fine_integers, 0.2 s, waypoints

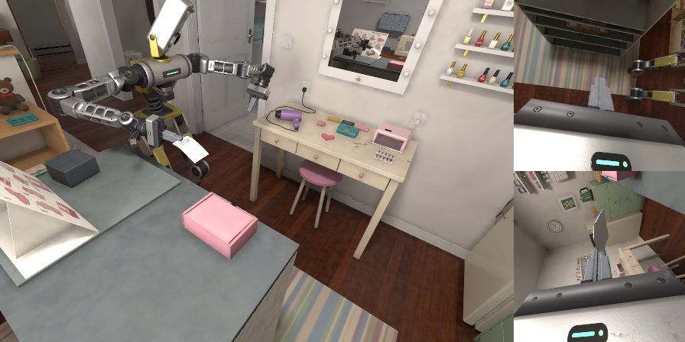R 552 -361 175, 94 31 -15, -15 -1 -99, 0. L 536 120 137, -4 -57 -82, -100 8 -1, 0. Base. Camera 1229 -904 670, -42 69 -60, 82 56 7
55168,-36081,17458,-14374,10881,-8882,6,53644,11965,13742,17885,-19488,5652,0,0,0,0

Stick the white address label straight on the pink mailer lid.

58859,-33282,17355,-14256,11105,-9208,0,53635,11979,13711,17880,-19485,5643,0,7,0,1
